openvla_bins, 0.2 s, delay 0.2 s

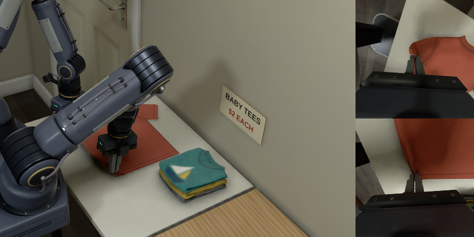R -195 149 1656, -17 83 53, 82 -18 55, 3. L -359 24 1756, -18 80 57, 57 -39 73, 3. Base. Camera 1152, 6 -80 -60

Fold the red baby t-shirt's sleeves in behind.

131 125 128 124 124 132 14 139 119 130 124 133 141 0 128 128 128
